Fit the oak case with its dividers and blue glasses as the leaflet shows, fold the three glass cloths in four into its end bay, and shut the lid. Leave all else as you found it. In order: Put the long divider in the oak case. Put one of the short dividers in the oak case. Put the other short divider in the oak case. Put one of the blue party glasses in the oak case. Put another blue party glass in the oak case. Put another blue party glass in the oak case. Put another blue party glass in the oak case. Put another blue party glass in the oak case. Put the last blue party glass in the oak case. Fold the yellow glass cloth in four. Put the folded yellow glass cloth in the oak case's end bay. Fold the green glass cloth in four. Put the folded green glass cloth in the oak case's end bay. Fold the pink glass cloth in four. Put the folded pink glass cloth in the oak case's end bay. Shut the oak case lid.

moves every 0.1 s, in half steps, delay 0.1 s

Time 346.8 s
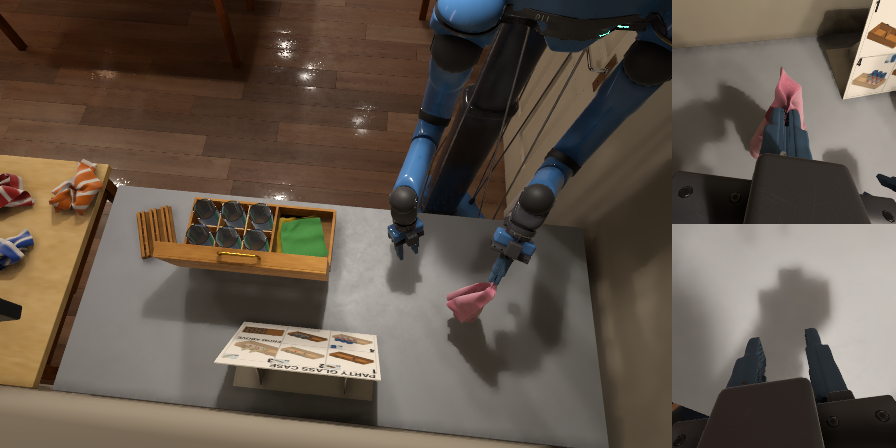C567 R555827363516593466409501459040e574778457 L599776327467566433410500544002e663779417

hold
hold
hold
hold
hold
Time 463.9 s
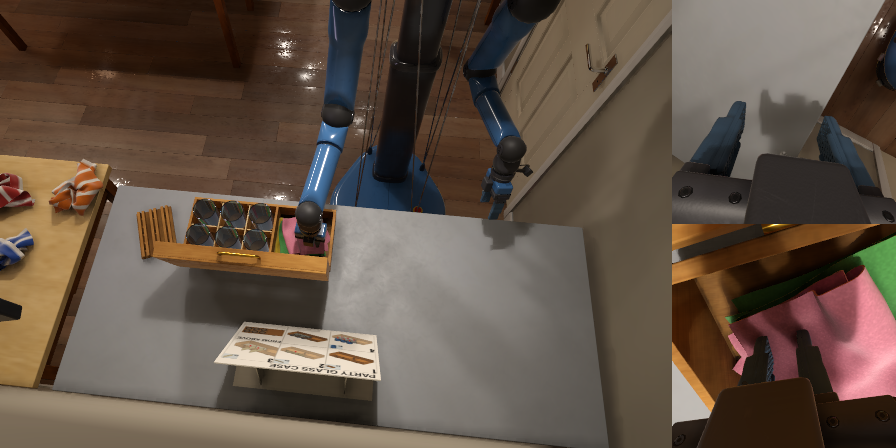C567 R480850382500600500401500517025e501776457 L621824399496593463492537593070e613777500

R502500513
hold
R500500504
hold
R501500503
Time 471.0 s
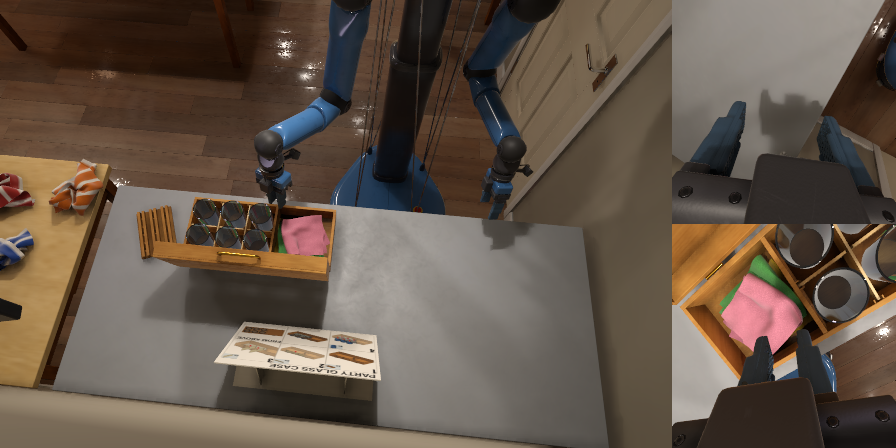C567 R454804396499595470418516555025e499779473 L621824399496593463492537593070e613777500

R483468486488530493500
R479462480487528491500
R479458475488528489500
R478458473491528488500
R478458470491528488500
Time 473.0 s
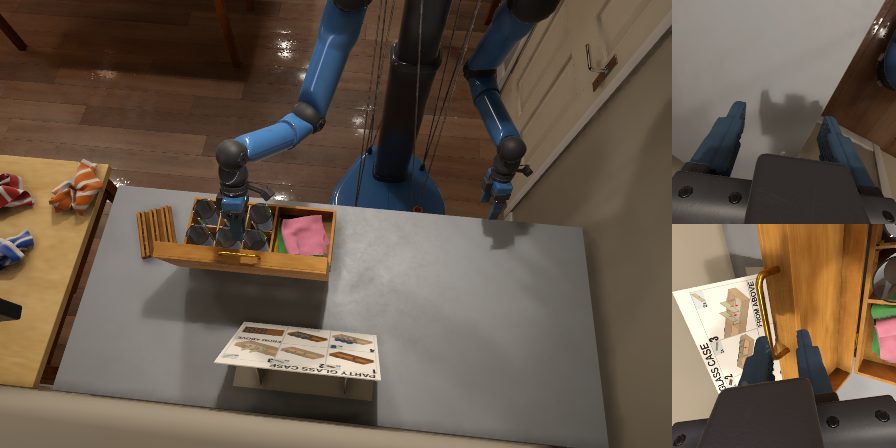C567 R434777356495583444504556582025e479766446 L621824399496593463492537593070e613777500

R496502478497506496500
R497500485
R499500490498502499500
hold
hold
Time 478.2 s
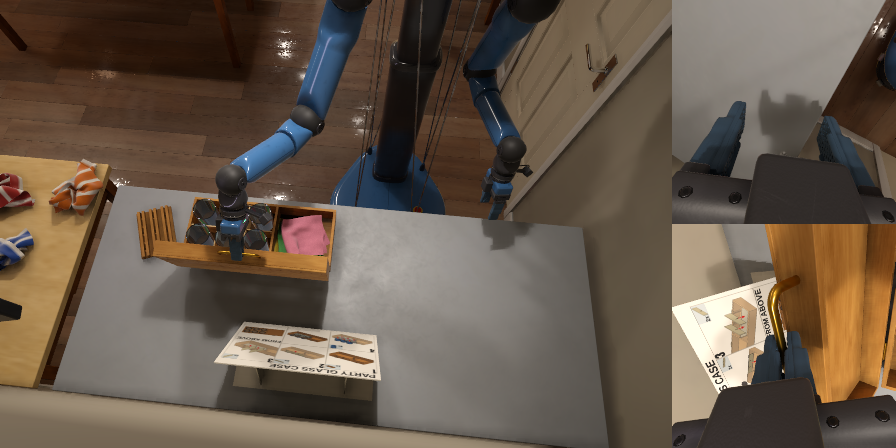C567 R433786347495582443509558581008e480764444 L621824399496593463492537593070e613777500

R503494524
R504494527499498502500
R504494531497498501500
R504494534497500501500
R504494539496500503500
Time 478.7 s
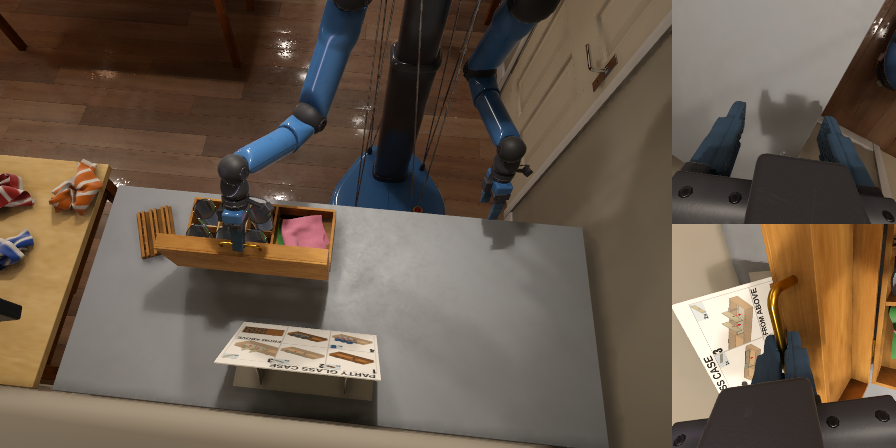C567 R434784354494580441509559580008e481768449 L621824399496593463492537593070e613777500

R503496540
R505498541497498501500
R505500541
R505502541497500501500
R503502540496500503500
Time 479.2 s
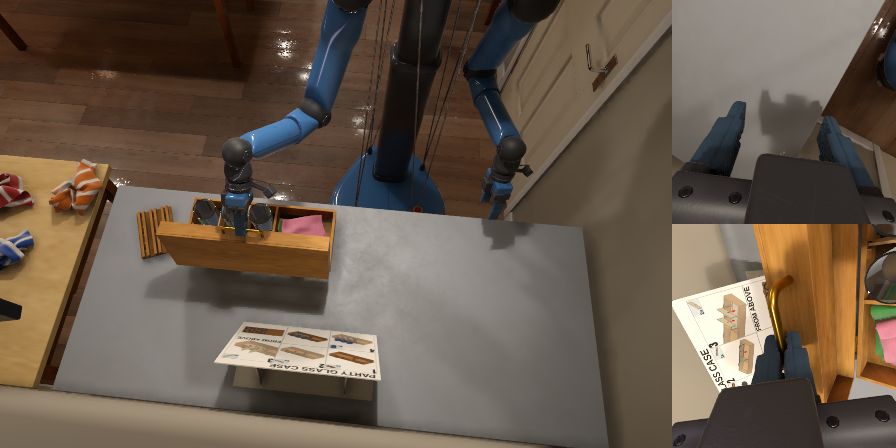C567 R435784365494579438509562578008e485773458 L621824399496593463492537593070e613777500

R505504541
R505506541499500502500
R503508540497498501500
R503510540497498501500
R503512540497500501500
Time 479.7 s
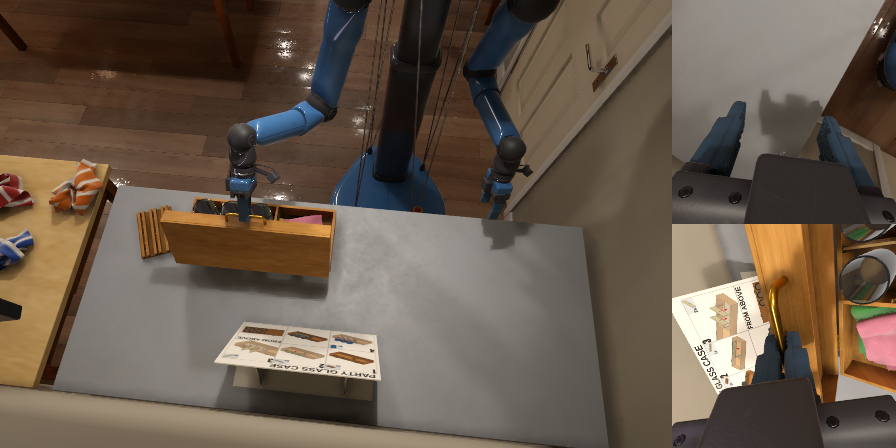C567 R436786376494577436508564576008e490776467 L621824399496593463492537593070e613777500

R504512539496500503500
R504514539
R502516538497500501500
R503518536497500501500
R503518536497500501500
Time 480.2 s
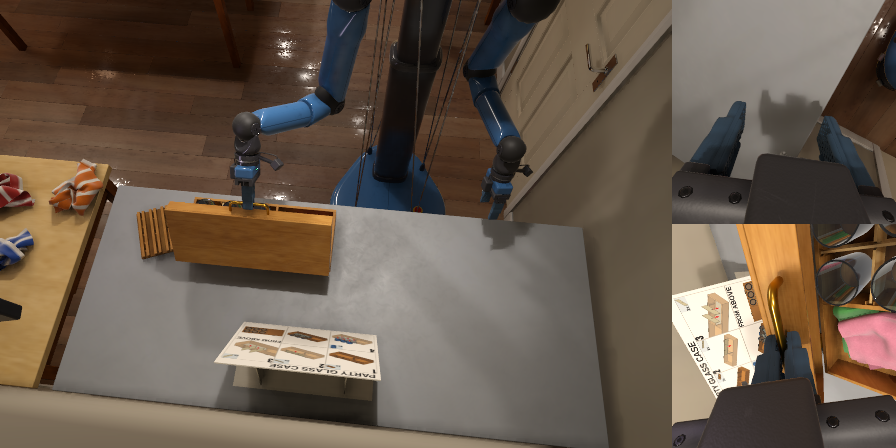C567 R437790387493574433508567574008e496779475 L621824399496593463492537593070e613777500

R503520536497500501500
R503522536497500501500
R503522533497500501500
R504524531497500501500
R504524531497500501500
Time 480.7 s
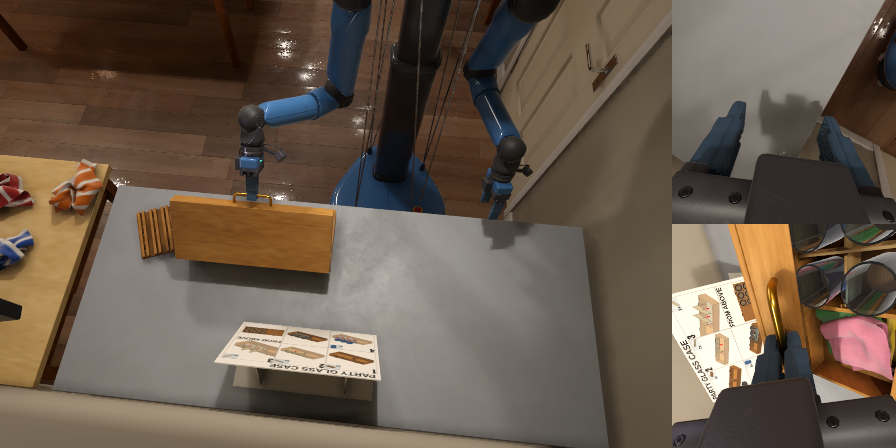C567 R438796397493572431507569572008e504780482 L621824399496593463492537593070e613777500

R502526530497500501500
R503528529497500501500
R503528529497500501500
R502528526
R502526522497500501500
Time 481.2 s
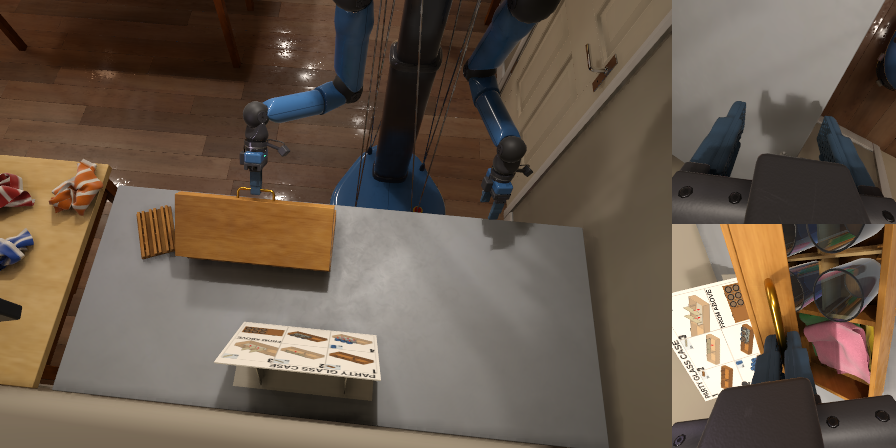C567 R439804405493570429507571570008e510781487 L621824399496593463492537593070e613777500

R501522519
R502520517
R501516514498500499500
R501514512
R500512509
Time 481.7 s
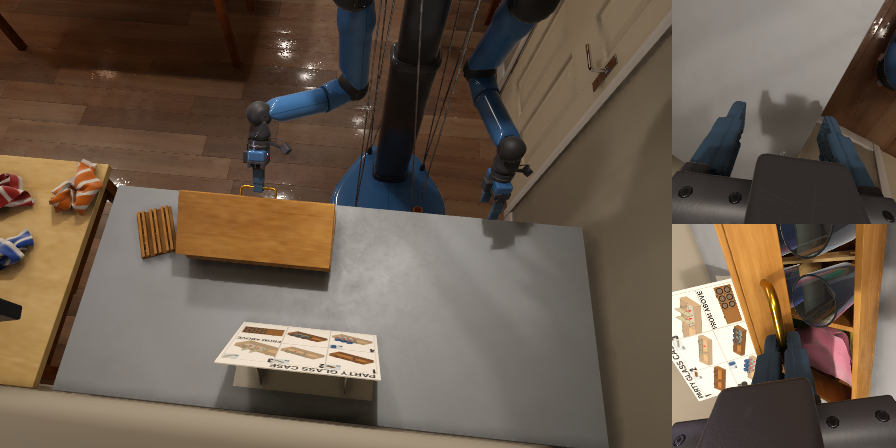C567 R439810409493569428507572569008e514780488 L621824399496593463492537593070e613777500

R501508507
R500504504
R501502503
hold
R499500502
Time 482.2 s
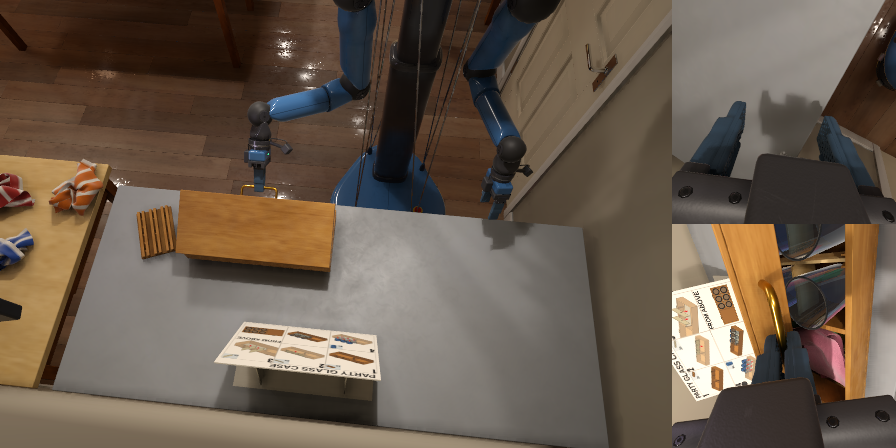C567 R439812410493569428507572569008e514780489 L621824399496593463492537593070e613777500

hold
R500498500
hold
R499500502
hold
R500504504497500501500
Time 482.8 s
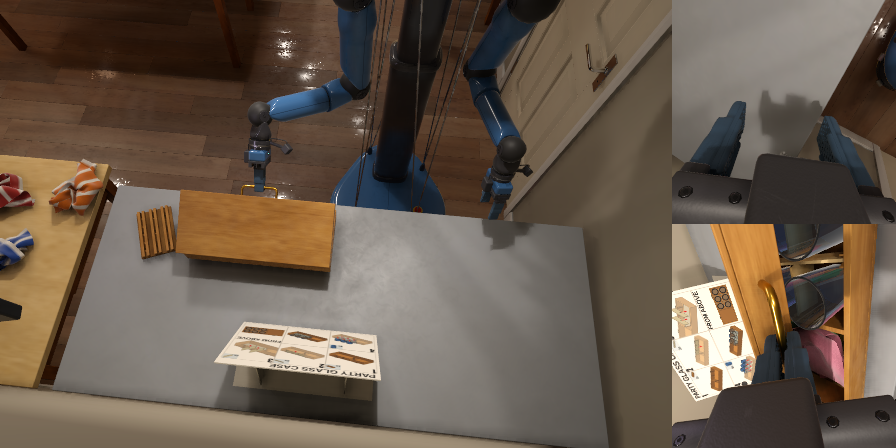C567 R439812411493569428507572569008e515780489 L621824399496593463492537593070e613777500

R500506504
R501508507
R501508507
R501508507
R500508504
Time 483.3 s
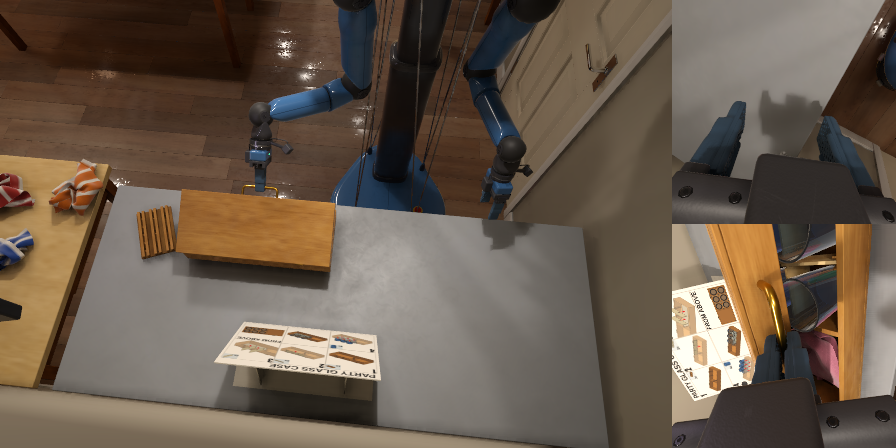C567 R439815412493568427507573568008e516780489 L621824399496593463492537593070e613777500

R500508504
R502508505
R501510507498500499500
R502510505
R500508504
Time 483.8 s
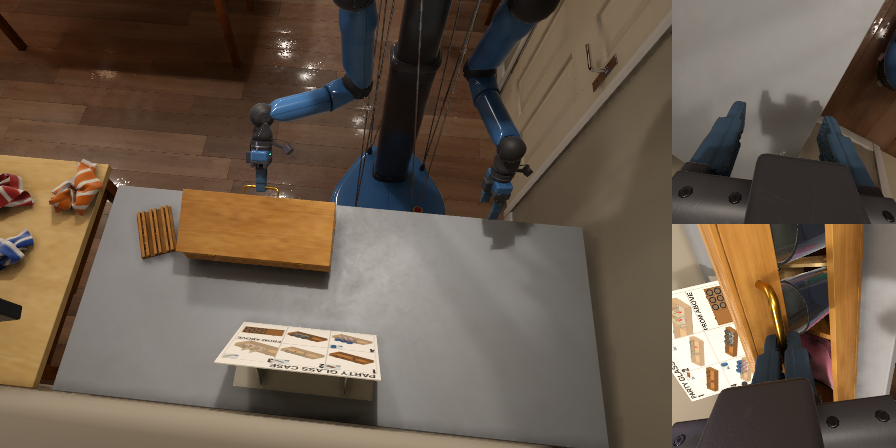C567 R440818414493568427507574567008e517780489 L621824399496593463492537593070e613777500

R500508504
R500508504
R500508504497502501500
R500508504
R500508504
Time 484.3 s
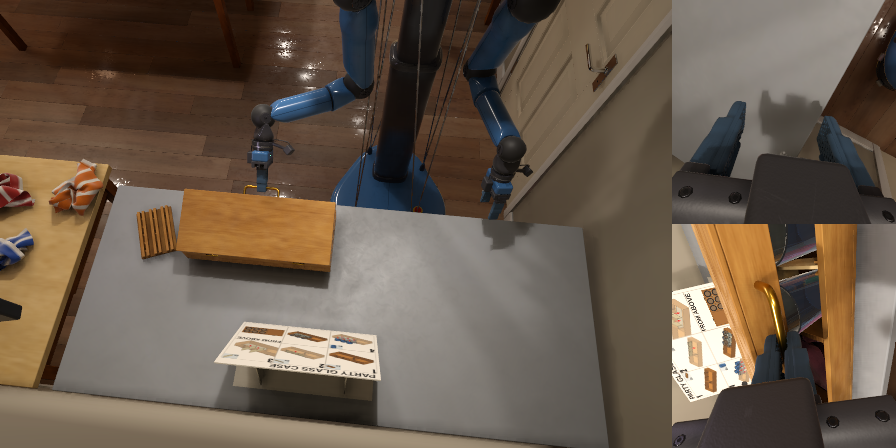C567 R440820415492567426507574567008e518780490 L621824399496593463492537593070e613777500

R500508504
R500510504
R500510504
R500508504
R500508504498500499500
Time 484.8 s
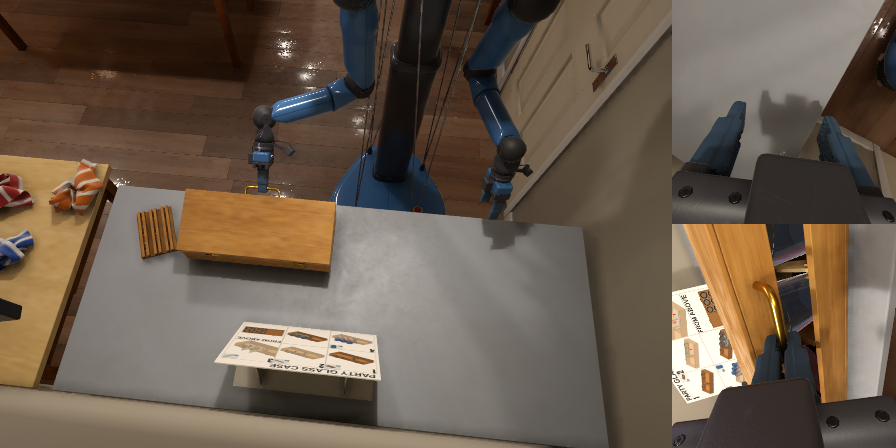C567 R440823416492567426506574567008e518780490 L621824399496593463492537593070e613777500

R500508504
R500508504
R500508504
R500510504
R500510504498500499500
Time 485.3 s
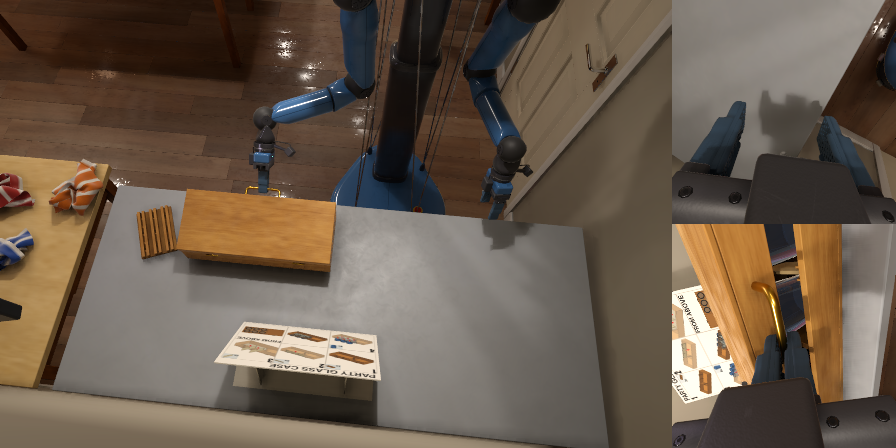C567 R440826417492566426506575566008e518780490 L621824399496593463492537593070e613777500

R501508503
R501508503
R501508503
R500508504
R500510504
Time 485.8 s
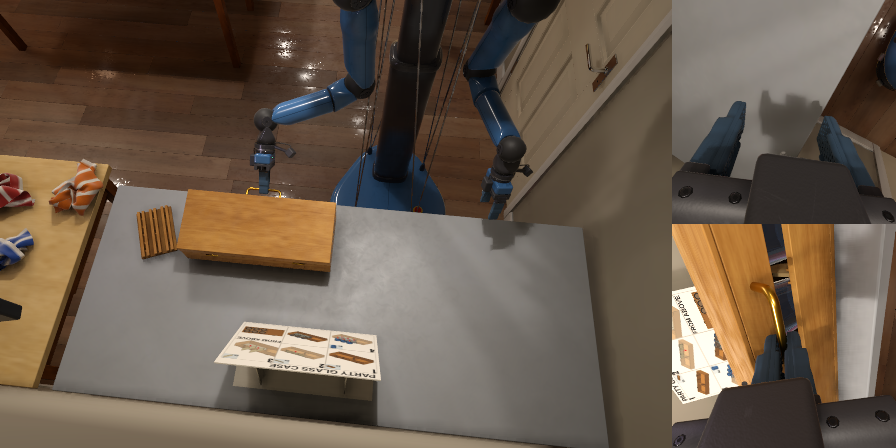C567 R440829417492566425506575566008e519780490 L621824399496593463492537593070e613777500

R501510503498500499500
R501508503
R501508503
R501508503
R501508503
